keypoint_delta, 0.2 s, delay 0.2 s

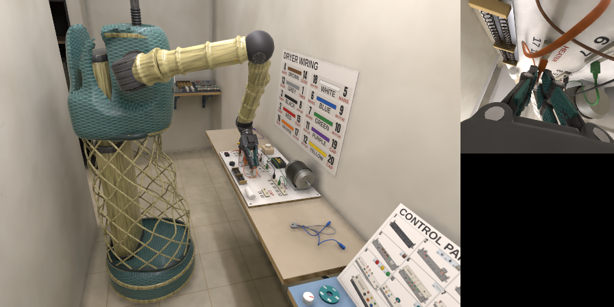R 136 661 1227, 21 64 -74, 96 0 26, 11. Base. Camera 1589, 2 45 90, 100 -3 0

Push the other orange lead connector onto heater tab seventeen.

R501511502504501501496501498 B500500500
